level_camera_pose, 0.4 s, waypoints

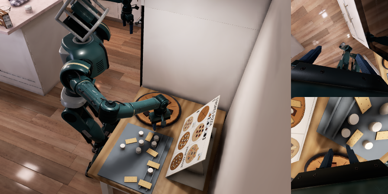R 107 1114 895, 0 100 1, -92 0 -38, 41. L -102 912 1639, 1 100 0, 45 0 -89, 110. Base. Camera 1176, 2 70 71, 100 -3 0
R527778474500600501408500462041 L475728660501600500545500411110 B500500500

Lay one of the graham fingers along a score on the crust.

R522779434500600500428500430041
